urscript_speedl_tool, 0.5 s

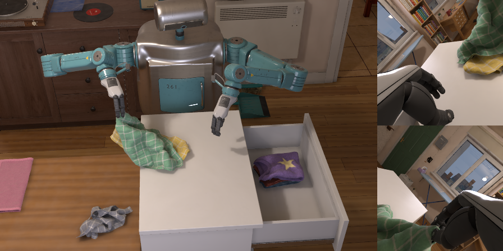R -269 1188 1468, 11 93 -35, 28 -37 -89, 0, tips 15 33 123, 21 45 124, 4 44 124. L 91 1293 1505, -6 100 0, 37 3 93, 36, tips 15 -22 124, 21 -72 125, 4 -72 125. Base. Camera 1600, -1 65 76, 100 2 0

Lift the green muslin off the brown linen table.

speedl(in_tool([0.000, 0.000, 0.000, 0.00, 0.00, 0.00]), a=5) # right
rq_move(255) # right
set_thumb([0.000, 0.000, 0.000]) # right
set_index([0.000, 0.000, 0.000]) # right
set_middle([0.000, 0.000, 0.000]) # right
speedl(in_tool([0.099, -0.069, 0.043, 0.00, -0.09, -0.31]), a=5) # left
rq_move(160) # left
set_thumb([0.000, 0.000, 0.000]) # left
set_index([0.000, 0.000, 0.000]) # left
set_middle([0.000, 0.000, 0.000]) # left
set_base([0.000, 0.000, 0.000])
